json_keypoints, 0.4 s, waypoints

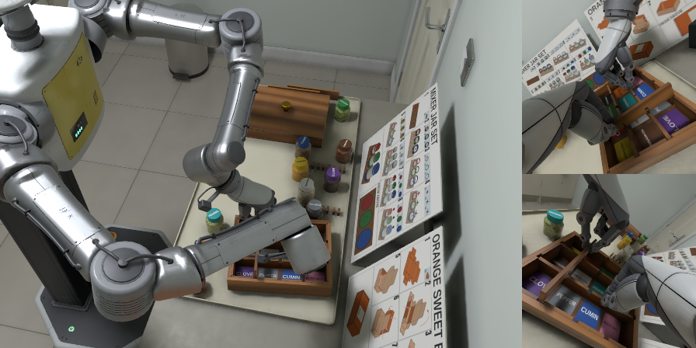R 673 -189 61, 1 0 -100, -8 100 0, 0, tips 18 45 135, 18 54 135, 7 48 70, -11 46 62. L 577 -123 78, 7 -2 -100, -99 -10 -7, 0, tips 17 -41 134, 18 -56 135, 7 -48 68, -11 -47 60. Base. Camera 694 -827 1099, -11 64 -76, 99 16 0
{"right": {"points": [671.9, -189.4, 180.7, 673.7, -199.5, 60.8, 672.1, -179.5, 60.7], "thumb": [17.6, 45.1, 134.6], "index": [18.2, 54.2, 135.3], "middle": [6.9, 48.2, 69.5], "ring": [-10.6, 46.1, 62.0]}, "left": {"points": [568.4, -121.0, 197.9, 567.2, -124.2, 77.5, 587.1, -122.2, 79.0], "thumb": [16.9, -40.6, 133.8], "index": [17.9, -56.1, 135.3], "middle": [7.0, -48.5, 67.9], "ring": [-10.7, -46.6, 60.4]}, "base": [0.0, 0.0, 0.000]}

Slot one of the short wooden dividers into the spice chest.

{"right": {"points": [672.5, -189.7, 191.0, 674.3, -202.0, 71.0, 672.3, -177.8, 71.0], "thumb": [13.6, 25.0, 134.6], "index": [16.3, 77.3, 136.3], "middle": [6.9, 47.1, 78.3], "ring": [-10.6, 43.8, 70.6]}, "left": {"points": [569.1, -121.1, 203.6, 567.9, -124.3, 83.2, 587.8, -122.3, 84.7], "thumb": [16.9, -39.6, 133.7], "index": [17.9, -57.2, 135.3], "middle": [6.9, -48.2, 68.0], "ring": [-10.7, -45.9, 60.7]}, "base": [0.1, 0.0, 0.000]}
